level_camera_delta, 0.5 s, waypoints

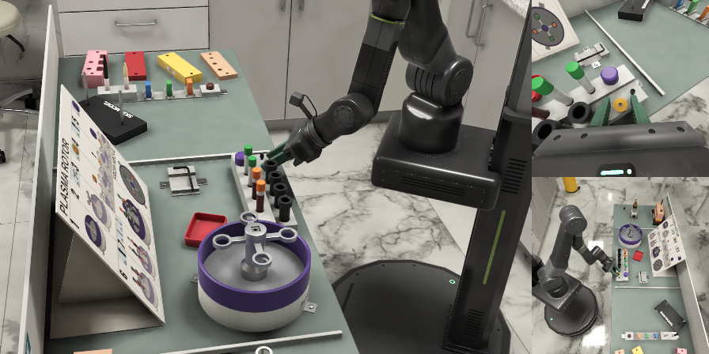R 42 884 1373, -71 67 20, 27 0 96, 36. Base. Camera 932, 2 56 83, 100 -4 0

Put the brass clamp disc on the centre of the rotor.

R500477497500500500480 B500500500
